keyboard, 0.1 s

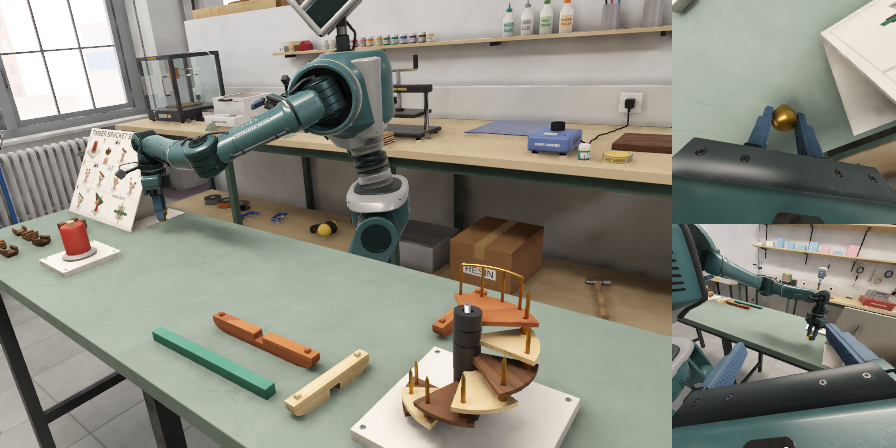R -241 223 1704, -33 7 -94, -89 -36 29, 110. L -546 441 1374, 0 100 1, -14 -1 99, 31. Base. Camera 498, -3 35 94, 100 8 0

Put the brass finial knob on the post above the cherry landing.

L> a2 r13 s19 q3 x12
